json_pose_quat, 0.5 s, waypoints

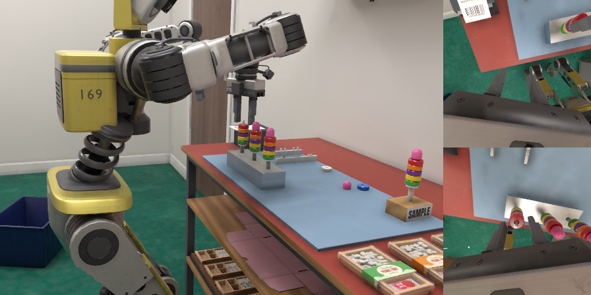R 399 98 157, 1 0 -100, 34 -94 1, 44. L 331 277 205, 16 -9 -98, -49 -87 0, 44. Base. Camera -208 -993 386, 43 87 -25, 90 -43 4
{"right": {"position": [0.399, 0.098, 0.157], "rotation": [0.002, 0.985, 0.175, 0.004], "gripper": 0.044}, "left": {"position": [0.331, 0.277, 0.205], "rotation": [0.024, 0.964, -0.250, 0.087], "gripper": 0.044}, "base": [0.000, 0.000, 0.000]}

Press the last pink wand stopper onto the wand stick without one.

{"right": {"position": [0.438, 0.037, 0.178], "rotation": [0.001, 0.999, 0.036, 0.003]}, "left": {"position": [0.331, 0.276, 0.205]}}
